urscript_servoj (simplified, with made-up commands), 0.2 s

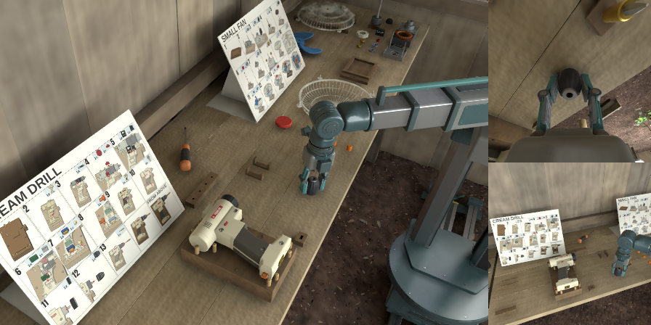R joints 52 88 81 81 0 -87 84, 436 -487 22, 0 0 -100, -71 71 0, 39. Torso joints 607. Base. Camera 1345 -275 920, -67 -31 -67, -46 89 5
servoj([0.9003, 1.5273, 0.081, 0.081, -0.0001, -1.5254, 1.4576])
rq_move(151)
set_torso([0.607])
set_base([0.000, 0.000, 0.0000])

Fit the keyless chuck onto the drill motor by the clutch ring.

servoj([0.9003, 1.5328, 0.081, 0.081, -0.0001, -1.5308, 1.4576])
rq_move(177)
set_torso([0.625])
